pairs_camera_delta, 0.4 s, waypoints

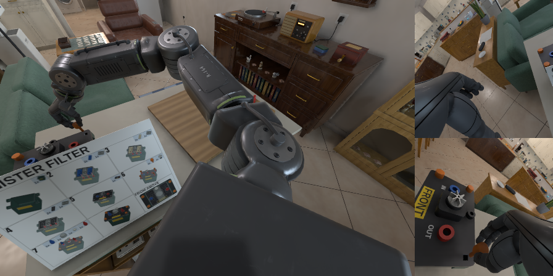R -449 -46 519, 0 62 78, -100 4 -3, 13, tips 10 28 104, 19 51 105, 4 55 105, -8 36 47, -18 35 43. L -521 164 73, 0 62 78, 89 36 -28, 81, tips 13 10 103, 18 -89 104, 3 -90 105, -11 -90 102, -24 -88 86. Base. Head -63 52. Camera 1404, 0 -62 -78

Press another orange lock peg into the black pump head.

R: position x=+1 y=-1 z=+1 grip=-13 thumb thumb_x=+4 thumb_y=+25 thumb_z=-11 index index_x=-1 index_y=-12 index_z=-5 middle middle_x=+0 middle_y=-16 middle_z=-7 ring ring_x=+0 ring_y=-1 ring_z=+0 little little_x=+0 little_y=-1 little_z=+1 | L: position x=+0 y=+0 z=+0 | base forward=+0 left=+0 turn_left=+0.0 | head pan=+0.1 tilt=+0.0
